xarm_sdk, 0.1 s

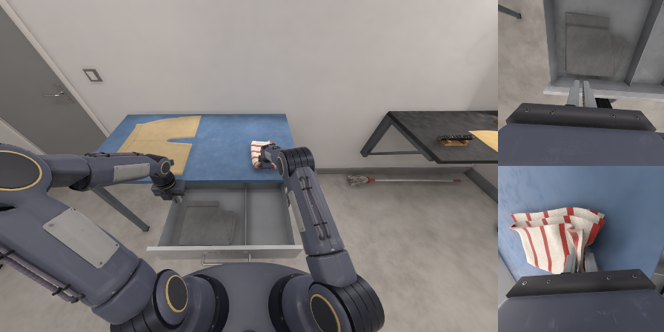R 736 -102 216, 48 0 -88, -88 -1 -48, 12. L 411 299 337, 0 0 -100, 0 -100 0, 6. Base. Camera 52 1 960, 66 -1 -75, -1 -100 0
right.set_servo_cartesian([735.6, -102.4, 215.7, -151.6, -0.2, -89.7])
right.set_gripper_position(94)
left.set_servo_cartesian([410.6, 298.7, 336.6, 179.9, 0.1, -0.1])
left.set_gripper_position(50)
base.move(0.0, 0.0, 0.0)

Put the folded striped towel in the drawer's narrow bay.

right.set_servo_cartesian([733.8, -101.8, 218.7, -151.8, -0.2, -89.7])
right.set_gripper_position(52)
left.set_servo_cartesian([410.9, 298.7, 336.5, 179.8, 0.1, -0.1])
left.set_gripper_position(64)
